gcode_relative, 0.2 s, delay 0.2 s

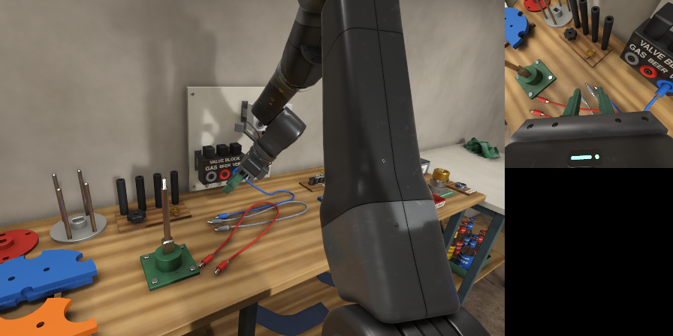R 617 -47 1012, 35 50 -79, 82 -57 0, 30. Camera -16 212 1360, 82 -42 -39, -43 -90 7

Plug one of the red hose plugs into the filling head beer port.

G91 G1 X-12.7 Y9.7 Z-2.8 A-1.4 B0.7 C8.1 S29.9
